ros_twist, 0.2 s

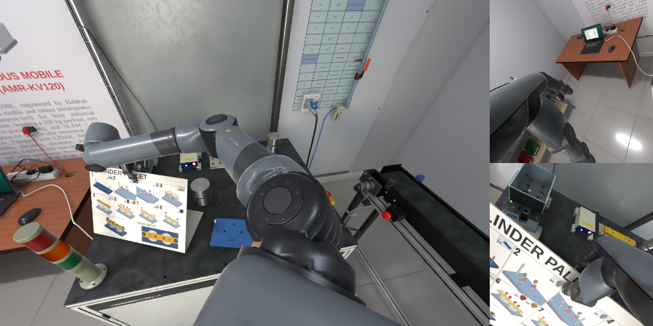R 676 -340 246, -7 24 -97, 28 -93 -25, 0, tips 17 37 123, 24 51 123, 6 50 123, -14 43 56. L 427 394 620, 0 0 -100, -100 0 0, 96, tips 17 13 122, 29 -106 123, 6 -107 125, -18 -107 121. Base. Head -64 41. Camera 86 -74 751, 33 -68 -66, -90 -44 0

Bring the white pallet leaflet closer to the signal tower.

right_twist: {linear: {x: -0.004, y: -0.002, z: -0.001}, angular: {x: 0.00, y: 0.00, z: 0.00}}
right_gripper: {position: 0.000}
right_thumb: {thumb_x: 0.000, thumb_y: 0.000, thumb_z: 0.000}
right_index: {index_x: 0.000, index_y: 0.000, index_z: 0.000}
right_middle: {middle_x: 0.000, middle_y: 0.000, middle_z: 0.000}
right_ring: {ring_x: 0.000, ring_y: 0.000, ring_z: 0.000}
left_twist: {linear: {x: 0.000, y: 0.000, z: 0.000}, angular: {x: 0.00, y: 0.00, z: 0.00}}
left_gripper: {position: 0.096}
left_thumb: {thumb_x: 0.000, thumb_y: 0.000, thumb_z: 0.000}
left_index: {index_x: 0.000, index_y: 0.000, index_z: 0.000}
left_middle: {middle_x: 0.000, middle_y: 0.000, middle_z: 0.000}
left_ring: {ring_x: 0.000, ring_y: 0.000, ring_z: 0.000}
cmd_vel: {linear: {x: 0.000, y: 0.000}, angular: {z: 0.00}}
head: {pan: 0.00, tilt: 0.00}
